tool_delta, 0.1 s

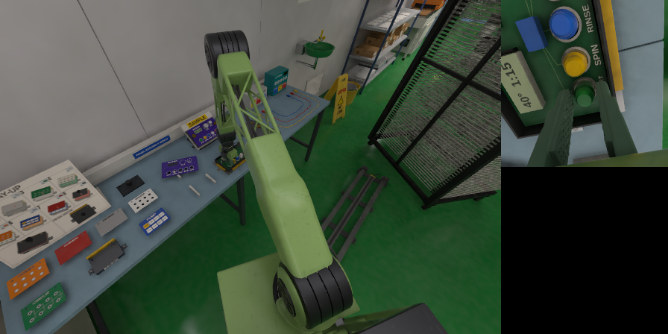R -131 906 817, 0 100 1, 74 0 -67, 27. Base. Camera 934, 0 75 66, 100 0 0

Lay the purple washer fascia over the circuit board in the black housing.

R497498484500499499500 B500500500
